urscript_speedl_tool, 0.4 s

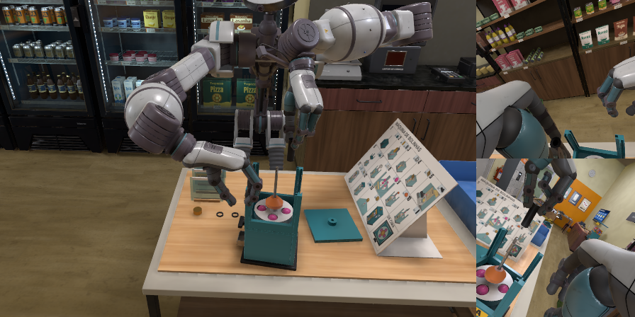R 10 483 657, 30 95 -3, 95 -31 -10, 20, tips 22 38 153, 34 78 154, 9 79 154. L 144 390 774, -16 98 -7, -38 1 92, 4, tips 21 -40 153, 24 -73 155, 9 -56 79. Base. Camera 764, 1 50 87, 100 -1 0

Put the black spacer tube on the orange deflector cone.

speedl(in_tool([0.000, 0.000, 0.000, 0.00, 0.00, 0.00]), a=5) # right
rq_move(212) # right
set_thumb([0.000, 0.000, 0.000]) # right
set_index([0.000, 0.000, 0.000]) # right
set_middle([0.000, 0.000, 0.000]) # right
speedl(in_tool([0.057, 0.019, 0.037, -0.02, 0.00, 0.10]), a=5) # left
rq_move(255) # left
set_thumb([0.000, 0.000, 0.000]) # left
set_index([0.000, 0.000, 0.000]) # left
set_middle([0.000, 0.000, 0.000]) # left
set_base([0.000, 0.000, 0.000])
